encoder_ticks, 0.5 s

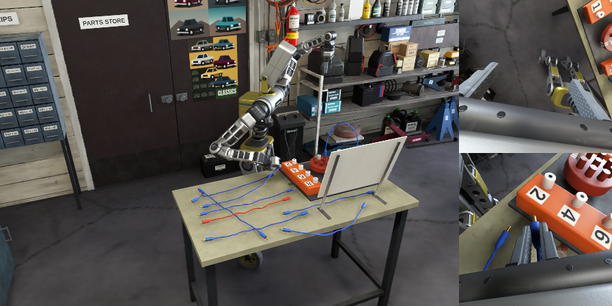R joints -46 27 43 130 100 -89 76, 208 -275 100, 26 77 -59, 93 -4 35, 14. L joints -4 134 34 83 135 -115 19, 325 360 520, 0 0 -100, 0 -100 0, 110. Torso joints 478. Base. Camera 787 -2089 1151, -39 80 -45, 91 42 -4
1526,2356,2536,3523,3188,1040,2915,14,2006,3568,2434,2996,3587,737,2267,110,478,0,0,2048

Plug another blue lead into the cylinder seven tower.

1584,2435,2540,3585,3182,1020,2827,0,2006,3567,2433,2996,3587,737,2267,110,478,0,0,2048
